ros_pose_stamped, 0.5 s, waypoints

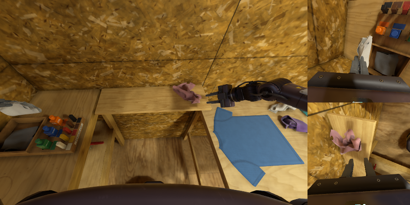R 570 -312 1112, 43 51 -74, -83 -9 -55, 30. L 441 618 1235, 56 9 -82, -81 -14 -57, 3. Base. Head 0 52. Camera 130 1 1636, 62 0 -79, 0 -100 0
right_pose: {position: {x: 0.5697, y: -0.3122, z: 1.1119}, orientation: {x: -0.739, y: 0.570, z: -0.016, w: 0.359}}
right_gripper: {position: 0.0295}
left_pose: {position: {x: 0.4406, y: 0.6177, z: 1.2353}, orientation: {x: -0.729, y: 0.617, z: -0.193, w: 0.225}}
left_gripper: {position: 0.0031}
base: {forward: 0.0000, left: 0.0000, turn_left: 0.000}
head: {pan: 0.000, tilt: 0.900}

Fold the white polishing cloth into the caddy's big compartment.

right_pose: {position: {x: 0.5695, y: -0.3122, z: 1.1121}, orientation: {x: -0.739, y: 0.570, z: -0.016, w: 0.359}}
left_pose: {position: {x: 0.4310, y: 0.6643, z: 1.2183}, orientation: {x: -0.744, y: 0.596, z: -0.189, w: 0.234}}
left_gripper: {position: 0.0001}
base: {forward: -0.0002, left: -0.0002, turn_left: 0.000}
head: {pan: -0.001, tilt: 0.900}
